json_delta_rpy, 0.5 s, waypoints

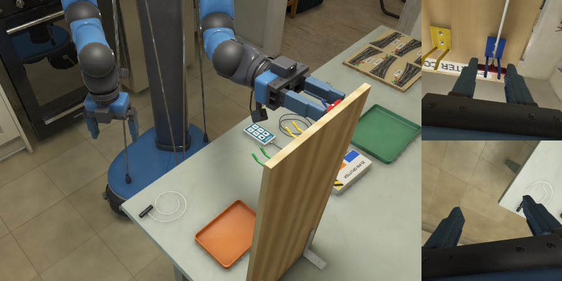R 528 13 187, 0 0 -100, 0 100 0, 94. L 687 473 458, 63 77 6, -77 64 0, 44. Camera 1189 331 867, -70 -8 -71, -11 99 0

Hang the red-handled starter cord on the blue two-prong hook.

{"right": {"position": {"x": 0.2, "y": 0.1, "z": 0.0}}, "left": {"position": {"x": 0.0, "y": 0.0, "z": -6.0}, "grip": 0.36}}
